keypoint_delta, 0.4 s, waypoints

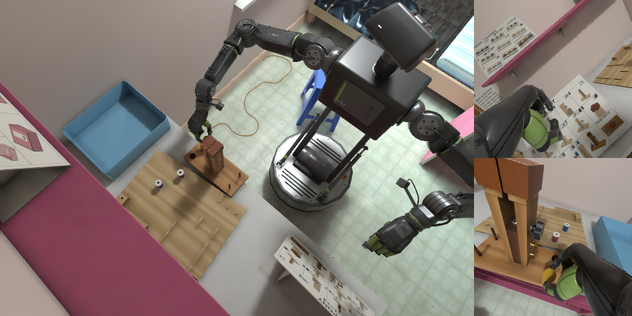R -126 1169 544, 28 93 -25, -72 3 -69, 14, tips 15 27 124, 15 66 125, 7 45 63, -10 43 56, -22 42 51. L 403 930 84, -36 90 -25, 76 44 49, 8, tips 18 -31 106, 18 -64 108, 6 -44 74, -9 -40 66, -21 -39 59. Base. Camera 1261, 1 93 36, 100 -1 0

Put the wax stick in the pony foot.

R440523448485504497508502514t501514496i502486496m500500500r500500500l500500500 L500501498503501504496498499t500500500i500500500m500500500l500500500 B500500500
